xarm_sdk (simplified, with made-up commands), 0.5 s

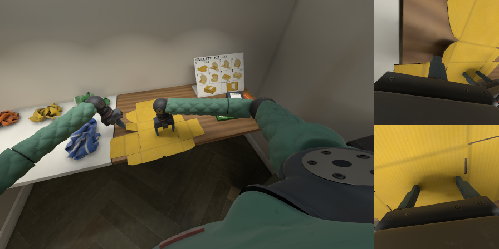R 724 -203 15, 1 0 -100, -15 -99 0, 90. L 862 18 48, -6 -36 -93, -15 -92 37, 0. Camera 134 -38 717, 60 -33 -73, -48 -88 0
right.set_servo_cartesian([723.9, -203.2, 14.8, -180.0, -0.5, -8.8])
right.set_gripper_position(694)
left.set_servo_cartesian([861.6, 18.2, 48.1, 158.3, 0.1, -9.3])
left.set_gripper_position(0)

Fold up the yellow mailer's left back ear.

right.set_servo_cartesian([723.1, -202.9, 5.4, -179.9, -0.4, -8.7])
right.set_gripper_position(695)
left.set_servo_cartesian([853.9, -28.5, 62.9, 154.8, 0.0, -9.4])
